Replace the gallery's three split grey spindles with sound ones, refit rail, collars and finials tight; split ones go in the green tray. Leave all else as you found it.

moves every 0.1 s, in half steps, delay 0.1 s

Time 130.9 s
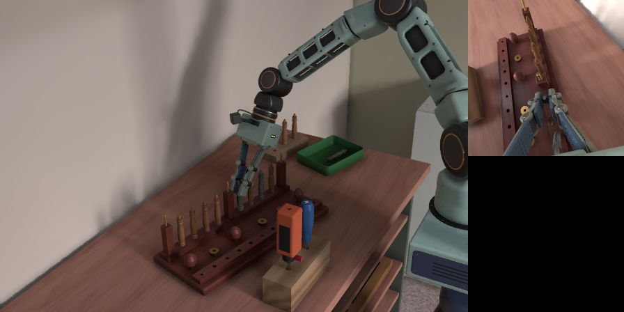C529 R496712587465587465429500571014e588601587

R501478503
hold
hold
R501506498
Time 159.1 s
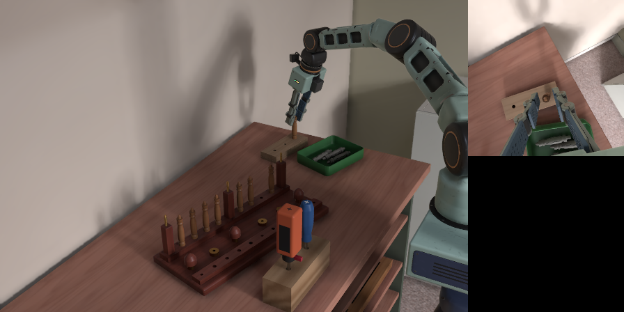C529 R539713690478595522571500570031e599627602

hold
hold
hold
hold
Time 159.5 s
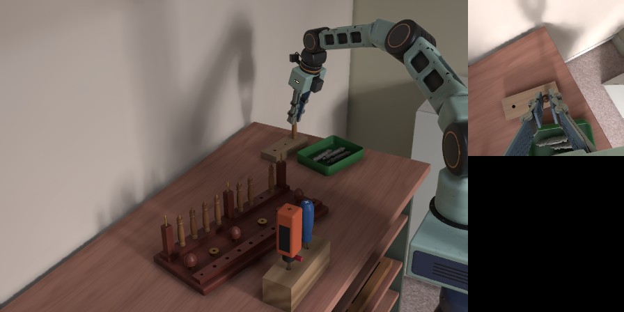C529 R539713690478595522571500570014e599627602

hold
hold
hold
hold
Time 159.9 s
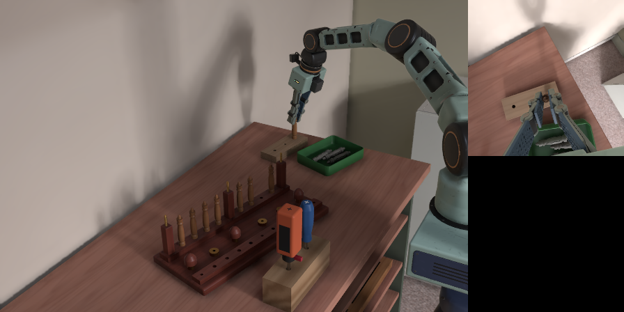C529 R539713690478595522571500570013e599627602

hold
R500490500
R500480500
R500470500500502500500
R501466498500508500500
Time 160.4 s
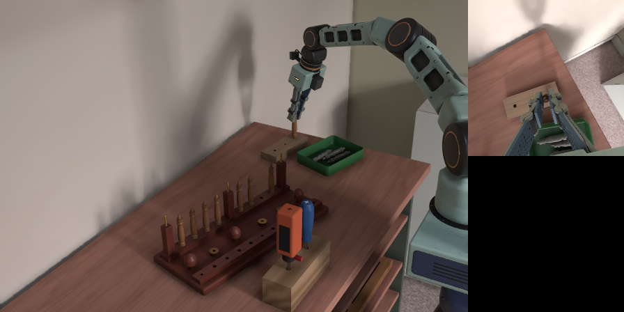C529 R539711690478595522571500570013e599626601

R503468495498538499500
R503474490498568499500
R503478488501584498500e461456475
R505482487501590498500
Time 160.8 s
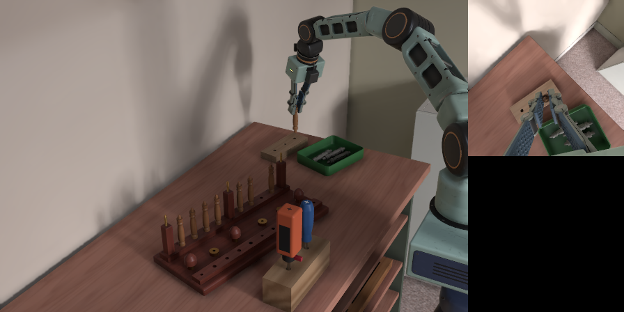C529 R540704689488595528591500541013e596619598

R506484490500592500500
R504486489500590500500
R504488489500576500500
R502492492500554500500
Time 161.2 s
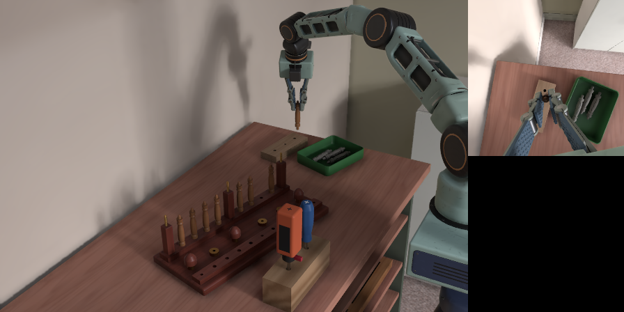C529 R541701686508595530597500475013e584616594

R502494497500528500500
hold
R500500500500502500500
hold
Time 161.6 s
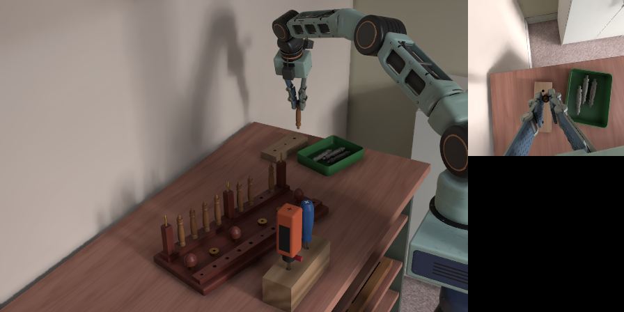C529 R541699686513595528591500458013e579619593

hold
R489500475500502500500
R477498447500506500500
R465494422501508498500e493440468
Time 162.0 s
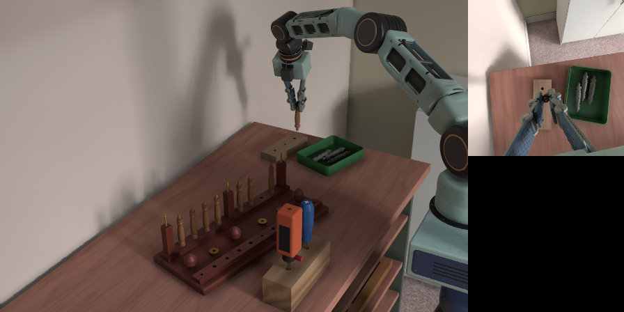C529 R539700682513595528590500456013e579617592

R457496403498512499500e489440459
R456496396498514499500e482444455
R454496392498512499500e479450453
R455494395498512499500e478458455
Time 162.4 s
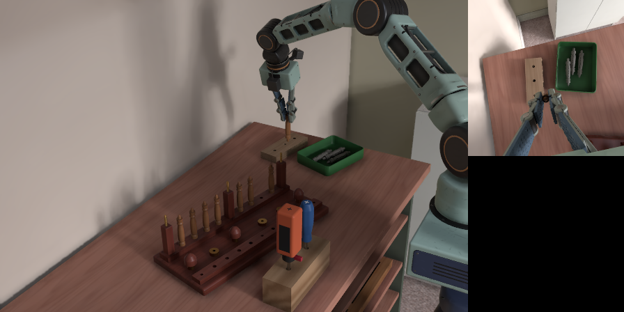C529 R530699661516595527586500448013e577604583

R453496394497514501500e477466456
R453496394498514499500e475470455
R454496397500512500500e474476457
R454496397500512500500
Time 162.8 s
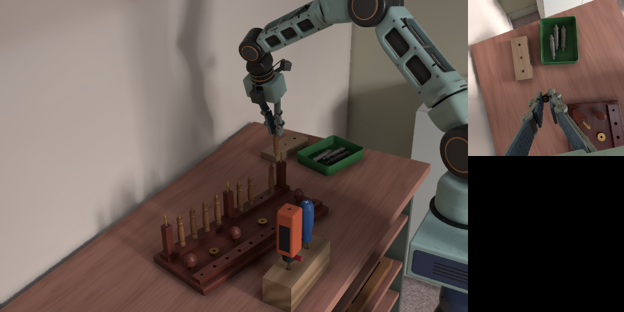C529 R520698637519595525580500440013e571595573

R455496398498514499500
R455496395498514499500
R455498398498512499500
R462496418499510502500
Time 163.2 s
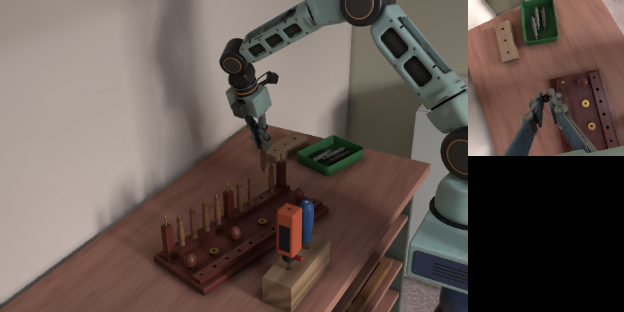C529 R510697614521595523574500432013e565591563

R476498442499508502500e488496484
R488500470
hold
R500500500498500499500
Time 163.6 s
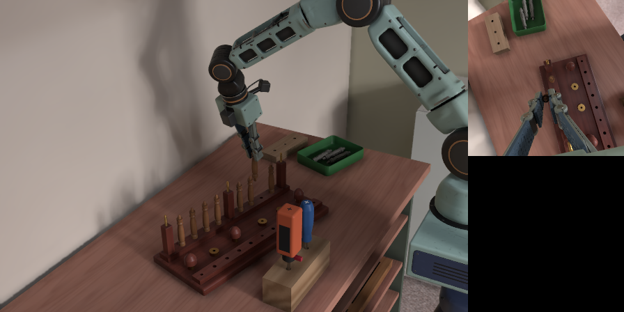C529 R505697603522595522571500429013e562590558

hold
hold
R506514494
R513530486
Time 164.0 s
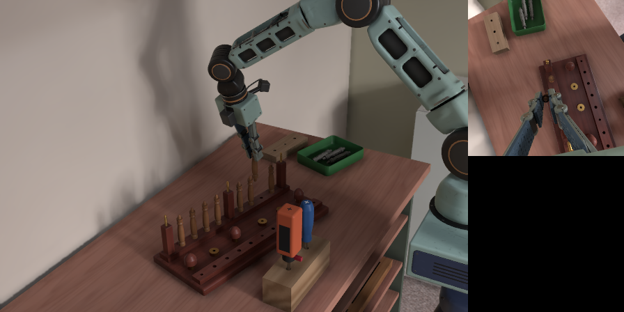C529 R505697603522595521571500429013e562590558

R517536482
R516534484
R508526491
R502520497
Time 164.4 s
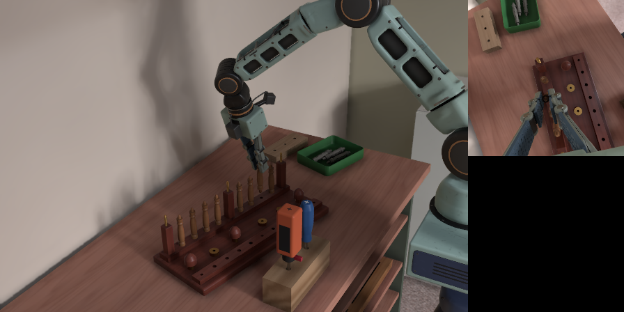C529 R508704600522595522571500429013e562590558

R501514498
R500512500
R500510500
R500510500
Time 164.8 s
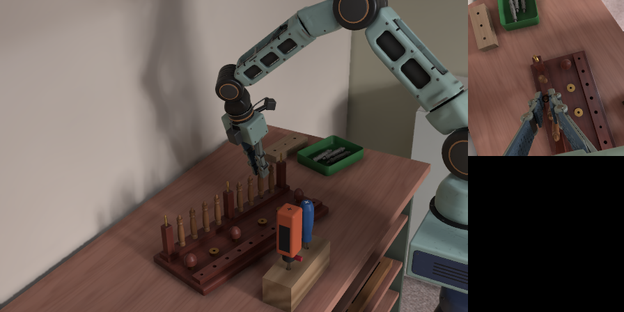C529 R509708600522595521570500429013e560591558

R500508500
R500510500
R500512500
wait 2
R500504500
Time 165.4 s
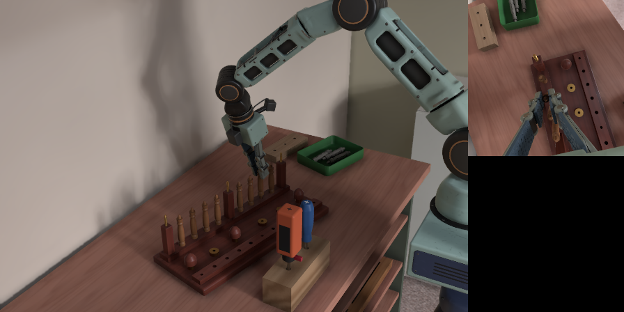C529 R509708600522595522570500429013e560591558

R500498500
R500496500
hold
hold
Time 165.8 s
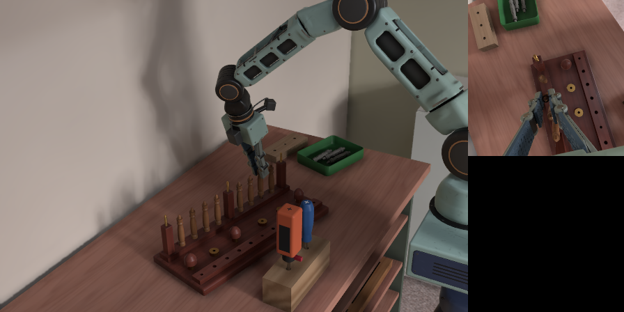C529 R509707600522595522571500429013e560591558

hold
R502500501
R502502501
R501504503
R502508501
R500508500
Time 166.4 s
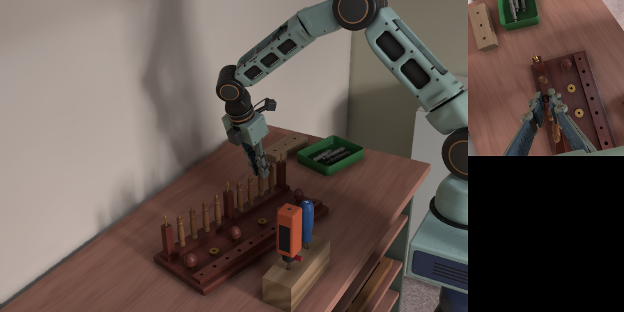C529 R509708600522595521571500429013e560591558

R500508500
hold
hold
hold
R498510499
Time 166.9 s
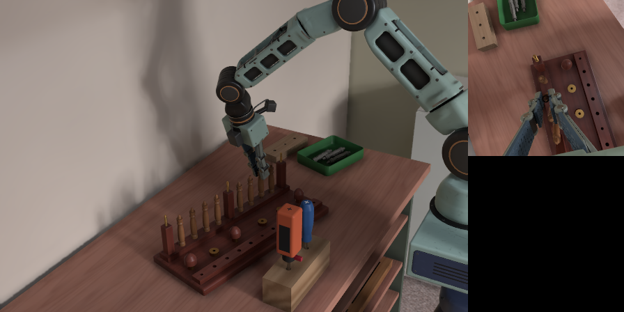C529 R509709600522595522571500429013e560591558

R499516497
R500520500
R502524501
R502526501
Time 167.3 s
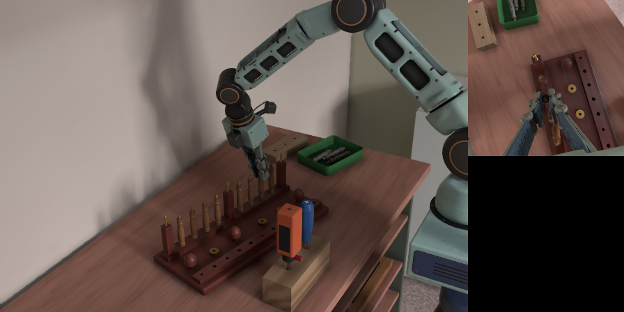C529 R509710600522595522571500429013e559592558

R502528501
R502524501
hold
hold
R502512501e504504509
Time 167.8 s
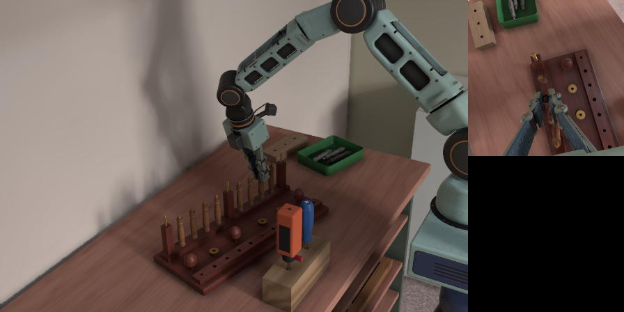C529 R509711600522595522570500429013e559593559

R502504501498500499514
R502500501
hold
hold
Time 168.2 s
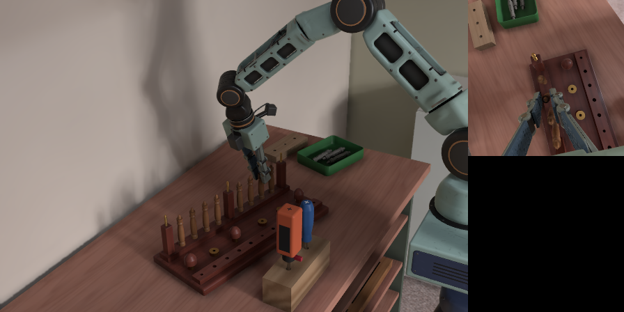C529 R509711600523595521571499429025e560593559

hold
hold
R500476500
R500452500500496500500
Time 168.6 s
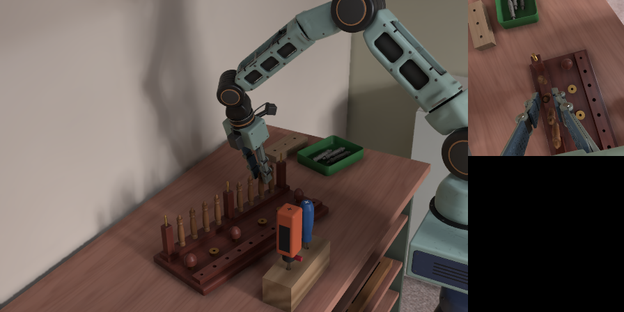C529 R509710600523595521570499429027e560593559

R500436493499482502500
R498438483498462503514
R498466471494436503500
R500498461492416502500e550464494
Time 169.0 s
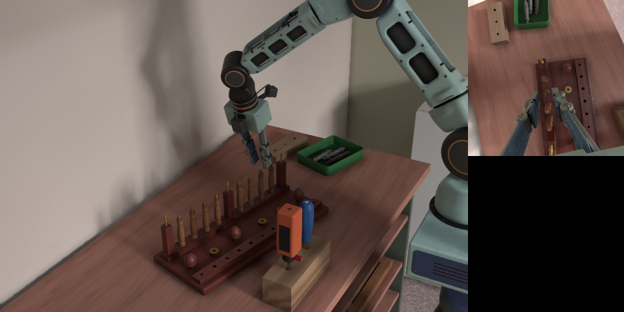C529 R509698598516596524584500446031e566585556

R499516458490406501500e548474505
R497518457490406501500e544482512
R497518454488406500500
R498518455489404498500
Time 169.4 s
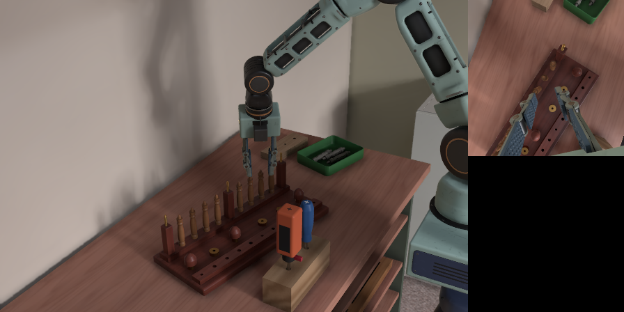C529 R509701588497597522599500513041e576578556

R499518458491406495500
R498518455491404492500e527516546
R498518455491404492500e523524553
R500518456493406492500e517530550
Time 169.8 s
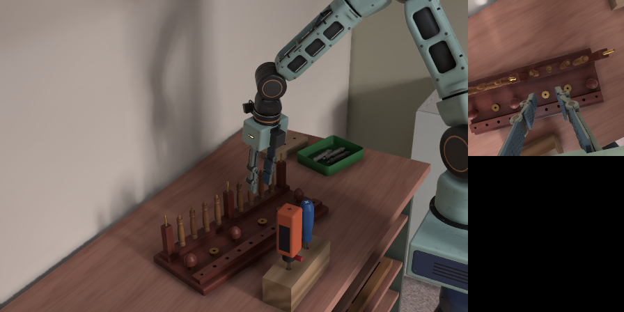C529 R508704578489599510565499576041e583579562

R499518458496406491500
R499518458496404491500
R499518458499404490500
R502518457501406491500e484536532
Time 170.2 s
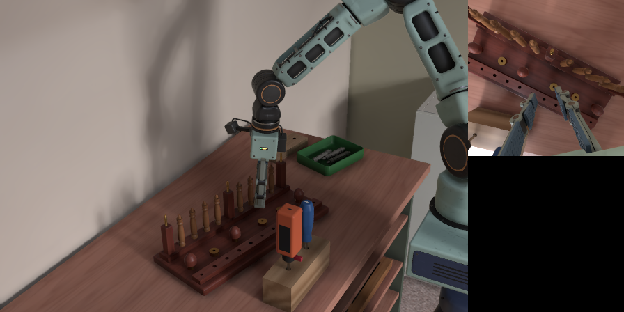C529 R508708569492600500498499600041e585586572

R500520456503406490500e478538529
R500526461503412490500
R500534472503438495500
R501538487501468498500
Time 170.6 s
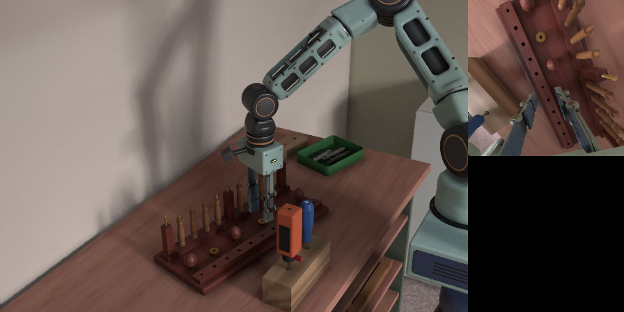C529 R508713560499600500436500577041e580594578

R501526494500488500500
hold
hold
hold
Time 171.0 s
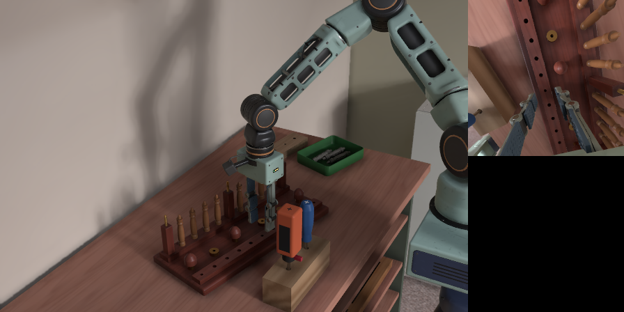C529 R508718559500600500429500571041e577597579

R500520500
R501538498
R501538498
R500528500
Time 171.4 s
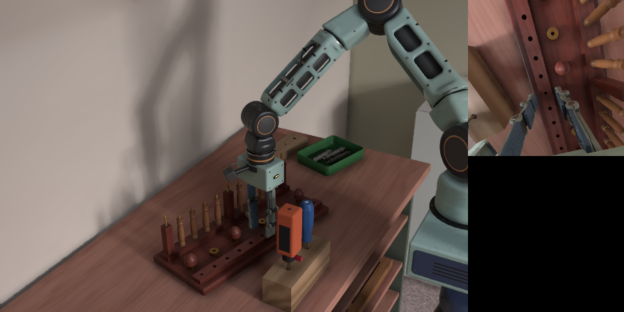C529 R508723558500600500429500571041e576599580

R500522500500502500500
R500520500
hold
R500502500
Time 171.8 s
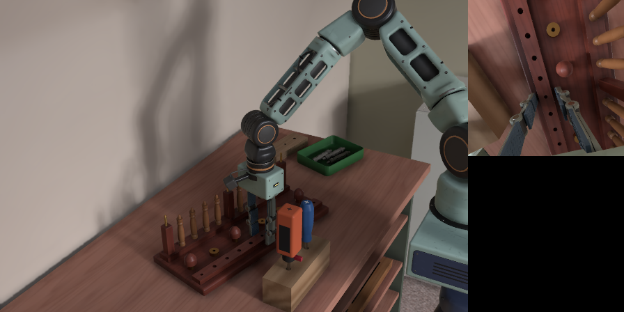C529 R509728558500600500430500571041e573602580

hold
R500500500500500500476
hold
hold
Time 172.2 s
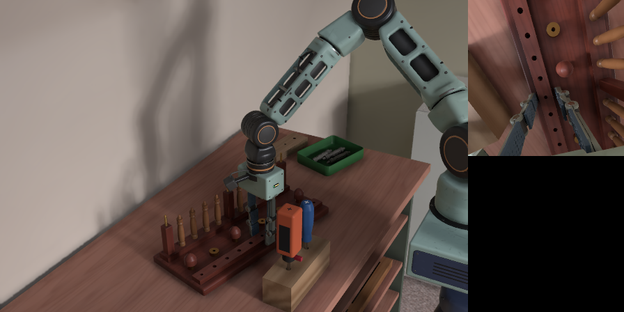C529 R508728558500600500430500571037e573602580

hold
hold
hold
hold
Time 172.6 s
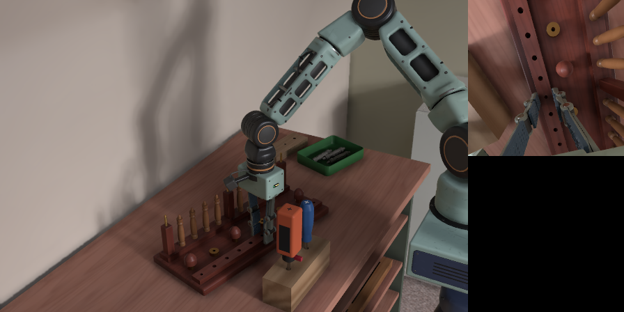C529 R509728558500600500430500571028e573602580

hold
hold
hold
R500488500e508498502
R500472500e513490501
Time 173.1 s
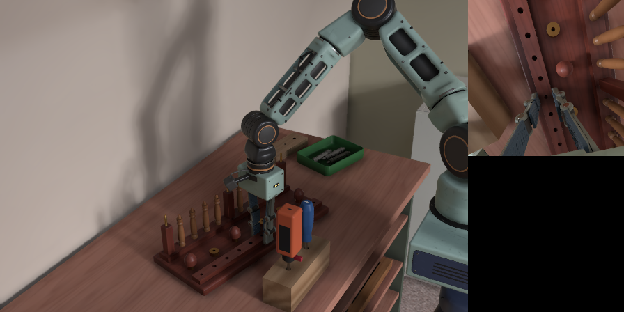C529 R509728558500600500430500571028e573602580

R502448501e522474494
R496428502e529466489
R487420514e528470491
R476420525e520482493
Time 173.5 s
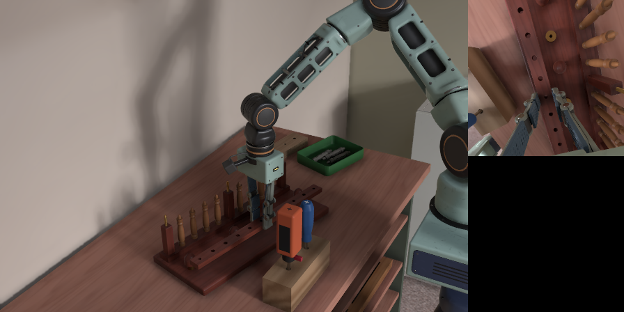C529 R508715559499600500430499571028e578597579

R456430544e504498500
R442440559e488514505
R434450566e474524508
R434458566e468528507
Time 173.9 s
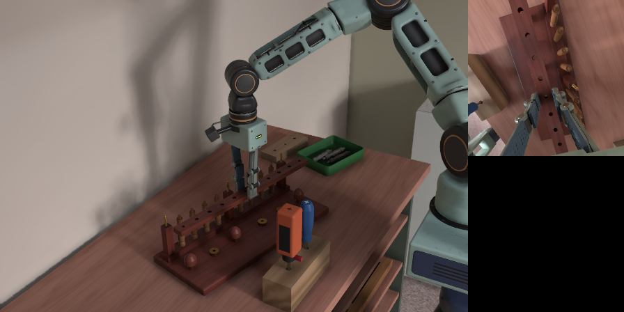C529 R498700570500600500430500571028e579596579

R450480550502498501500
R469500533
R485506517
hold
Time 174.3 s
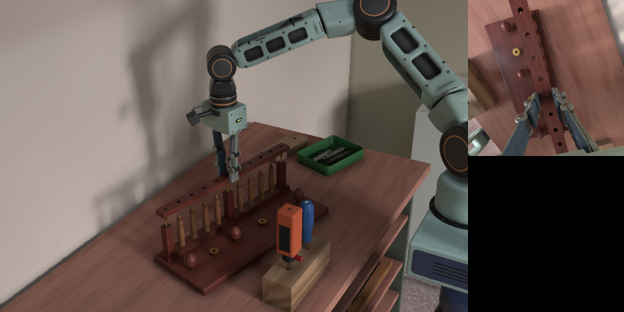C529 R488696579500600500429500571028e573602580

hold
hold
R501502498
R501506498500502500500
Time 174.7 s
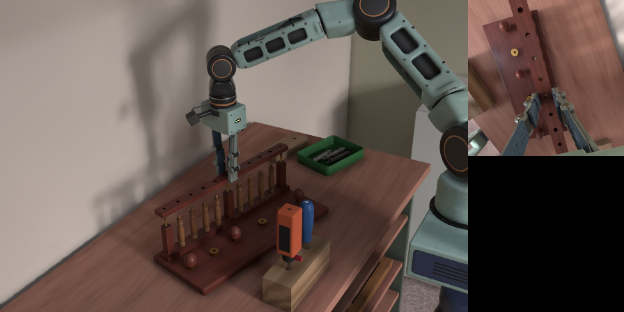C529 R488697579500600500429500571028e573602580

R503506499
R503504499500502500500
R500502500500500500500
R500502500500496500500
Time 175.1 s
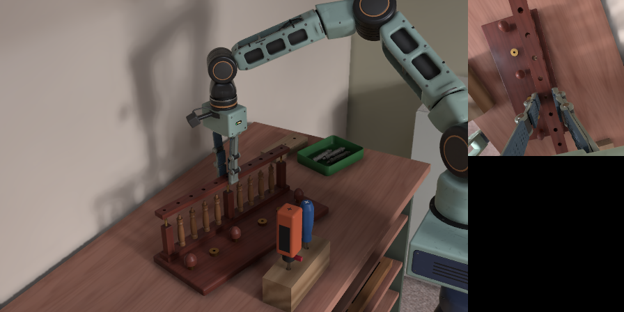C529 R488698579500600500430500572028e573602580

R500504500500498500500
R500504500500504500500
R500504500500502500500
R500502500500496500500
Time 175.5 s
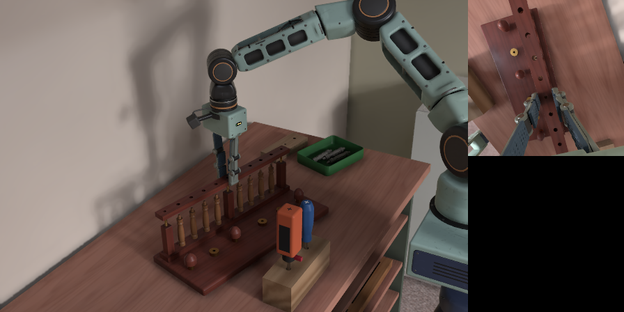C529 R488699579500600500430500571028e573602580

R500502500500498500500
R500502500500502500500
R500504500500500500500
hold
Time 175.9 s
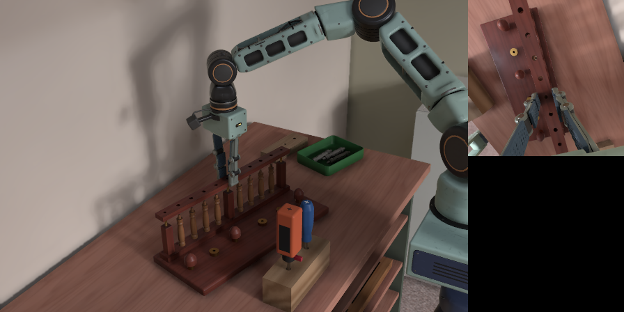C529 R488699579500600500430500571028e572602580

hold
R500500500
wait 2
R500506500
R500512500
R500514500
